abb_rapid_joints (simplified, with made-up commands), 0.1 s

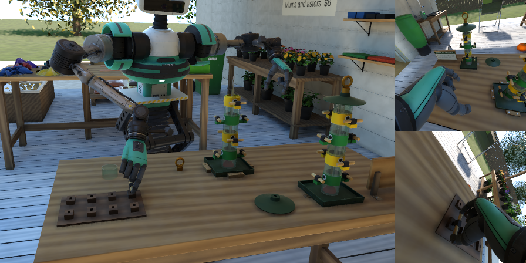R joints 97 56 -120 95 39 -60 77, 556 -358 47, -8 -28 -96, 96 -29 1, 39, tips 15 9 125, 15 82 126, 7 44 69, -10 40 62, -21 40 56. L joints 73 93 -62 123 84 -49 53, 480 297 280, 8 -44 -90, -98 -19 0, 47, tips 15 -5 124, 15 -89 126, 6 -44 74, -10 -40 66, -21 -39 59. Torso joints 242. Base. Camera 1486 -736 546, -79 52 -31, 54 84 3
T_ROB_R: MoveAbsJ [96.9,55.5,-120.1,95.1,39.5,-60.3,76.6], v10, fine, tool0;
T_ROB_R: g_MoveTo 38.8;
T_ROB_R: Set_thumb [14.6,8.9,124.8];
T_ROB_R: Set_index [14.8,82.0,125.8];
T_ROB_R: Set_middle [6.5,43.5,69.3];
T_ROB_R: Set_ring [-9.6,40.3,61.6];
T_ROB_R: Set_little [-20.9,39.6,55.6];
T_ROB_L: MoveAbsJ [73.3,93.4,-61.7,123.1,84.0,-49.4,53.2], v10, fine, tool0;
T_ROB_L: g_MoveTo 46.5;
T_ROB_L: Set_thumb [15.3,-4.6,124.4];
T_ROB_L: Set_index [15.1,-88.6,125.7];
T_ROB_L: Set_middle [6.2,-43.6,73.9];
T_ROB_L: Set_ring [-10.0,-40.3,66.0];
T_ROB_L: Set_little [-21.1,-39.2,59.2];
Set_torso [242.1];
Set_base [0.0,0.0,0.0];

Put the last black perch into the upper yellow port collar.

T_ROB_R: MoveAbsJ [102.8,58.4,-121.1,99.8,42.3,-61.8,72.4], v300, fine, tool0;
T_ROB_R: g_MoveTo 23.8;
T_ROB_R: Set_thumb [14.9,15.6,124.8];
T_ROB_R: Set_index [15.2,75.7,125.7];
T_ROB_R: Set_middle [6.5,43.5,68.2];
T_ROB_R: Set_ring [-9.6,40.3,59.6];
T_ROB_R: Set_little [-21.0,39.4,54.2];
T_ROB_L: MoveAbsJ [73.5,93.6,-61.4,123.2,84.3,-49.6,53.1], v30, fine, tool0;
T_ROB_L: g_MoveTo 46.3;
T_ROB_L: Set_thumb [15.3,-4.9,124.4];
T_ROB_L: Set_index [15.1,-88.4,125.7];
T_ROB_L: Set_middle [6.2,-43.8,73.6];
T_ROB_L: Set_ring [-10.1,-40.3,65.8];
T_ROB_L: Set_little [-20.8,-39.3,59.3];
Set_torso [240.1];
Set_base [-0.1,0.1,0.0];
